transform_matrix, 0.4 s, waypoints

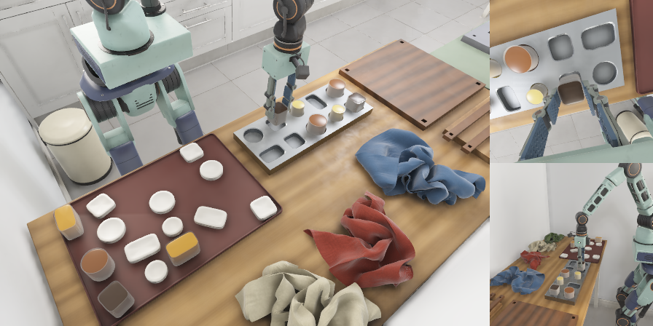R 414 229 85, -1 -1 -100, -3 -100 1, 44. Base. Camera 868 -256 669, -48 40 -78, 62 79 2
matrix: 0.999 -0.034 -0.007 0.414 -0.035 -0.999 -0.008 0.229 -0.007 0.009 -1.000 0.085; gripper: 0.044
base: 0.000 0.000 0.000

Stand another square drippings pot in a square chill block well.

matrix: 0.999 -0.034 -0.007 0.413 -0.034 -0.999 -0.007 0.229 -0.006 0.007 -1.000 0.082; gripper: 0.034
